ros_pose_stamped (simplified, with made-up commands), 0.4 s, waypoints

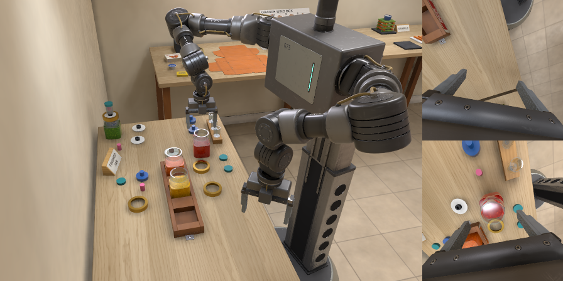R 344 -304 1013, 1 1 -100, -94 33 0, 102. L 430 310 1093, 0 0 -100, -68 73 0, 110. Base. Camera 889 882 1832, -37 -74 -57, -90 44 1
right_pose: {position: {x: 0.3435, y: -0.3042, z: 1.0129}, orientation: {x: -0.580, y: 0.815, z: 0.000, w: 0.004}}
right_gripper: {position: 0.1018}
left_pose: {position: {x: 0.4298, y: 0.3104, z: 1.0928}, orientation: {x: -0.367, y: 0.930, z: 0.000, w: 0.000}}
left_gripper: {position: 0.1100}
base: {forward: 0.0000, left: 0.0000, turn_left: 0.000}

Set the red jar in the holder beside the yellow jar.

right_pose: {position: {x: 0.3445, y: -0.3034, z: 0.9181}, orientation: {x: -0.601, y: 0.799, z: 0.000, w: 0.004}}
left_pose: {position: {x: 0.4297, y: 0.3108, z: 1.0927}, orientation: {x: -0.366, y: 0.930, z: 0.000, w: 0.000}}
base: {forward: -0.0002, left: 0.0000, turn_left: 0.000}
